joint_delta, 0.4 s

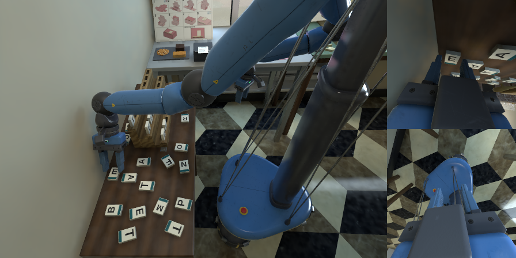R joints -6 -40 114 0 -70 35, 186 -205 804, 7 1 -100, -48 -87 -4, 44. L joints 2 31 50 -30 -86 -79, 586 344 879, -8 50 -86, -99 -16 0, 44. Torso joints 787. Base. Camera 193 660 1489, 19 -65 -73, -97 -23 -5

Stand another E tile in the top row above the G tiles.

L499505472498521508472 B500500500
